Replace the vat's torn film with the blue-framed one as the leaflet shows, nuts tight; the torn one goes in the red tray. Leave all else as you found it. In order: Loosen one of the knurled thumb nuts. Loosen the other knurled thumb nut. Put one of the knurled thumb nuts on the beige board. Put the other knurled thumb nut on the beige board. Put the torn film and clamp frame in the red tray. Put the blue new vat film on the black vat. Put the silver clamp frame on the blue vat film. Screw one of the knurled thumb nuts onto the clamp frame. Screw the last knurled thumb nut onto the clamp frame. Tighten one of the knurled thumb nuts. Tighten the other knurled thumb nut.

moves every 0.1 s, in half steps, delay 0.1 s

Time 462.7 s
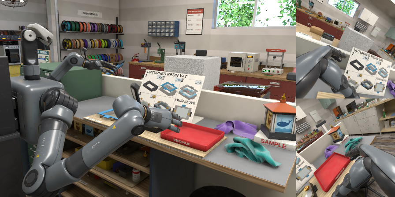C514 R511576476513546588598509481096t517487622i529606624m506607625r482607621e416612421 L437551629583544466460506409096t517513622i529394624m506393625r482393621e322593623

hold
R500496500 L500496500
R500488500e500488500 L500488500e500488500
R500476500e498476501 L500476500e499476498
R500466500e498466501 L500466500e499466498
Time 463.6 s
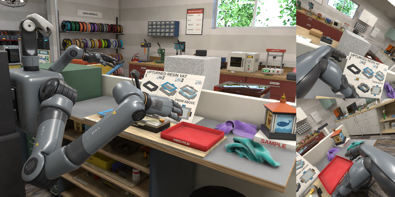C514 R511563476513546588598509481096t517487622i529606624m506607625r482607621e417599420 L437538629583544466460506409096t517513622i529394624m506393625r482393621e322580624

R500460500e498460501 L500460500e500460500
R500460500e498460501 L500460500e499460498
R500456500e500458500 L500456500e500458500
R500456500e500458500 L500456500e500458500
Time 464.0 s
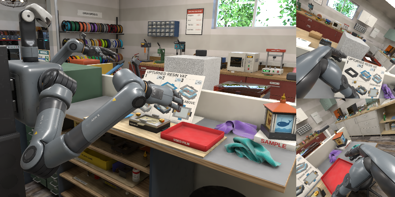C514 R511555476513546588598509481096t517487622i529606624m506607625r482607621e417592420 L437529629583544466460506409096t517513622i529394624m506393625r482393621e322573624

R500458500e500458500 L500458500e500458500
R500460500e498460501 L500460500e500460500
R500460500e498460501 L500460500e499460498
R500458500e498458501 L500458500e497458499
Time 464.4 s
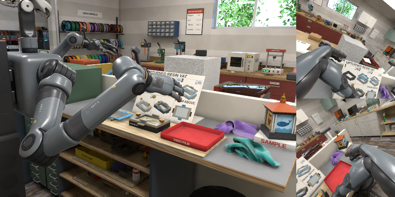C514 R511545476513546588598509481096t517487622i529606624m506607625r482607621e417583420 L437520629583544466460506409096t517513622i529394624m506393625r482393621e322564624

R500456500e500456500 L500456500e498456501
R500456500e500456500 L499456498e500458500
R500458500e500458500 L498458501e500458500
R500462500e498462501 L500462500e497460499
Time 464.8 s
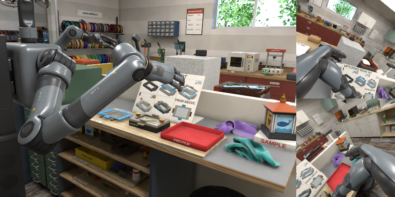C514 R511536476513546588598509481096t517487622i529606624m506607625r482607621e417573420 L437510629583544466460506409096t517513622i529394624m506393625r482393621e322554624

R498470501e493466504 L500470500e496466498
R498482501e493476504 L500482500e495478496
hold
R500498500
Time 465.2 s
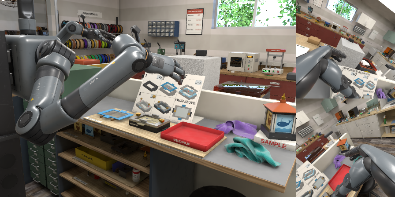C514 R511530476513546588598509481096t517487622i529606624m506607625r482607621e416566421 L437505629583544466460506409096t517513622i529394623m506393625r482393621e322547623

hold
hold
hold
hold
B500500496
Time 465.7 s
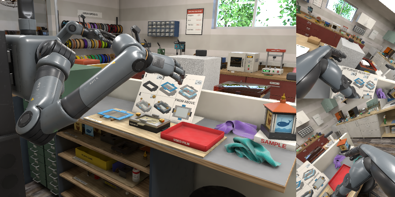C514 R511530476513546588598509481096t517487622i529606624m506607625r482607621e416566421 L437505629583544466460506409096t517513622i529394624m506393625r482393621e322547623

B500500489
B500500480
R501500497 B500500472
B500500465
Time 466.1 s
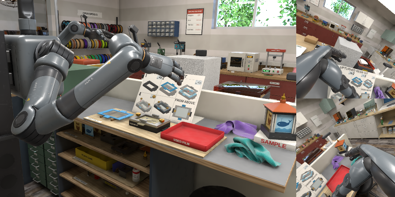C514 R510530470516546587597509477096t517487622i529606624m506607625r482607621e413566419 L442505626582544463456506410096t517513622i529394624m506393625r482393621e325547625

L501498497 B500500459
R499500498 B500500453
L502500499 B500500447
R499500498 B500500441
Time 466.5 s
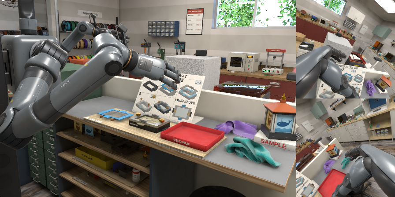C514 R504530451527546584593509465096t517487622i529606624m506607625r482607621e402566414 L457505614576544452445506417096t517513622i529394623m506393625r482393621e340547628

B500500436
B500500431
R499498498 B500500428
R499498498 B500500424
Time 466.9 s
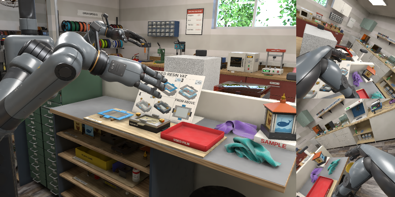C514 R490530424544546577584509447096t517487622i529606624m506607625r482607621e384566408 L478505593565544438429506430096t517513622i529394624m506393625r482393621e364547630

B500500422
L499500498 B500500419
B500500417
B500500416
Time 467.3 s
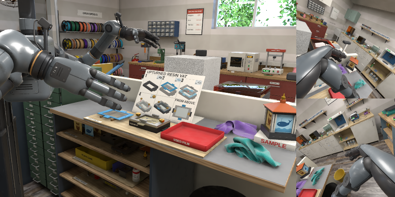C514 R467530396561546564569509428096t517487622i529606624m506607625r482607621e361566406 L495505563548544424414506449096t517513622i529394623m506393625r482393621e394547626

B500500417
L500498500 B500500417
B500500418
B500500421
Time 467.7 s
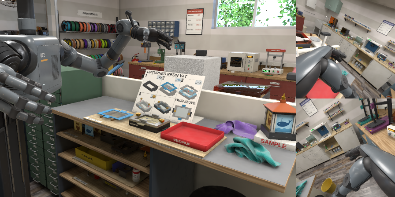C514 R436530373575546547549509413096t517487622i529606624m506607625r482607621e336566409 L506505527528544415404506472096t517513622i529394623m506393625r482393621e424547615

B500500424
B500500426
B500500430
B500500435
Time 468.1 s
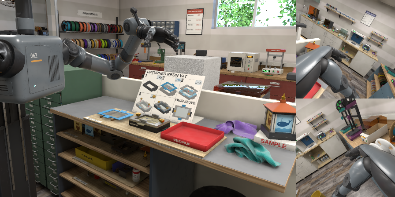C514 R400530358585546526525509404096t517487622i529606623m506607625r482607621e310566421 L507505490505544410400506497096t517513622i529394623m506393625r482393621e453547593

B500500441
R501500502 L499500503 B500500447
B500500452
B500500459
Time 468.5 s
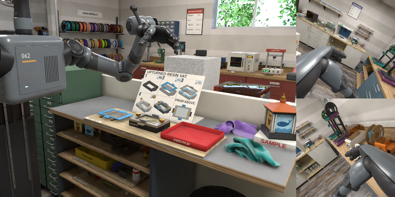C514 R378530354588546513510509401096t517487622i529606624m506607625r482607621e299566429 L503505469491544411401506512096t517513622i529394624m506393625r482393621e464547580

L501500502 B500500466
B500500473
R503500501 B500500480
B500500487
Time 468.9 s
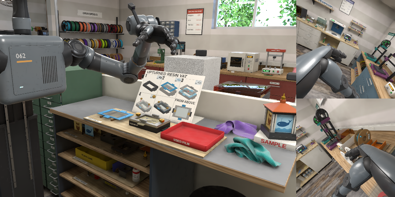C514 R363530354589546505501509400096t517487622i529606623m506607625r482607621e291566436 L499505455483544412403506522096t517513622i529394623m506393625r482393621e471547569

R503498501 L502500503
B506500499
B519500501
R505502497 B533500501
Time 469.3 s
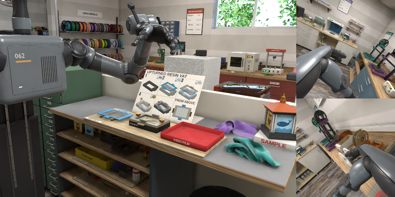C514 R361530353589546503499509400096t517487622i529606624m506607625r482607621e291566437 L499504453481544412403506524096t517513622i529394623m506393625r482393621e473547566

B544500501
B553500501
B558500501
L498498501 B560500500
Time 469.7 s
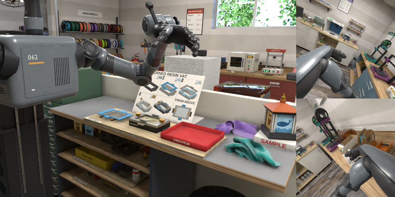C514 R380530342589546503499509400096t517487622i529606624m506607625r482607621e306566427 L517505441481544412403506523096t517513622i529394623m506393625r482393621e489547556

B557500500
B551500500
B542500500
B530500500
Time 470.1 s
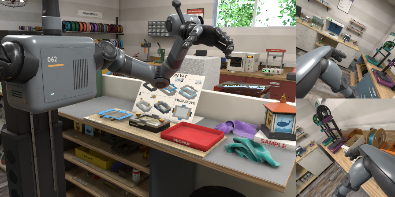C514 R403531327588547503499509400096t517487622i529606624m506607625r482607621e331566412 L540505427481544412403505523096t517513622i529394623m506393625r482393621e513547541

B516500500
B505500502
B500500507
B499500514
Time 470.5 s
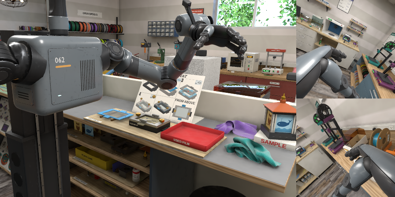C514 R406530325588546504500509400096t517487622i529606623m506607625r482607621e334566409 L543505426482544412403505523096t517513622i529394623m506393625r482393621e517547538

B499500522
R508500498 B500500530
L505502502 B500500536
B500500543
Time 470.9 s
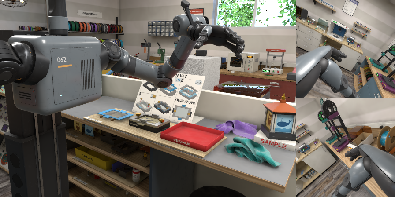C514 R420530326588546511508509401096t517487622i529606623m506607625r482607621e341566403 L547505438489544411401506514096t517513622i529394623m506393625r482393621e510547548

L498498504 B500500548
R499500503 B500500553
B500500558
B500500565
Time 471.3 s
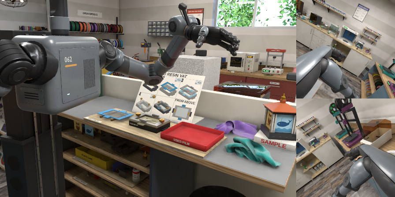C514 R443530330585546525524509403096t517487622i529606624m506607625r482607621e353566393 L551505461504544410400506498096t517513622i529394623m506393625r482393621e498547564

R503500501 L501500502 B500500570
B500500573
B500500575
L498500501 B500500578
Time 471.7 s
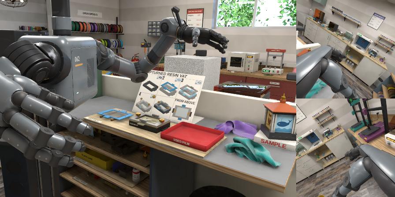C514 R475530342577546543545509411096t517487622i529606624m506607625r482607621e373566383 L551505494523544413403506477096t517513622i529394623m506393625r482393621e476547582

B500500581
B500500583
B500500583
B500500584
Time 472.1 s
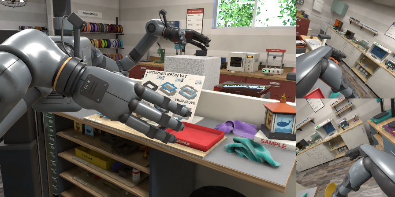C514 R503530360566546559563509423096t517487622i529606624m506607625r482607621e391566379 L544505524542544420410506456096t517513622i529394623m506393625r482393621e455547593

B500500583
B500500582
B500500581
B500500578
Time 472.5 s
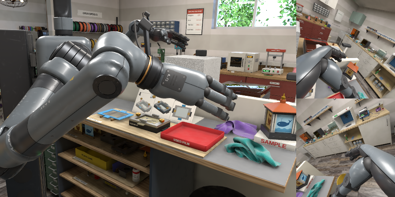C514 R529530388549546574580509441096t517487622i529606624m506607625r482607621e416566378 L527505557560544434424506435096t517513622i529394623m506393625r482393621e424547601

B500500574
B500500571
B500500567
B500500562
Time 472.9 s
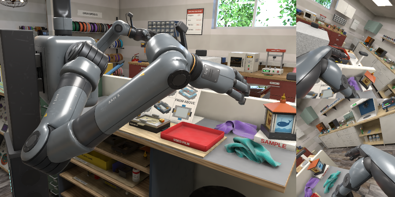C514 R547530421529546584592509463096t517487622i529606624m506607625r482607621e443566384 L503505585575544451443506418096t517513622i529394623m506393625r482393621e389547601

B500500556
B500500550
R499500498 B500500545
B500500539
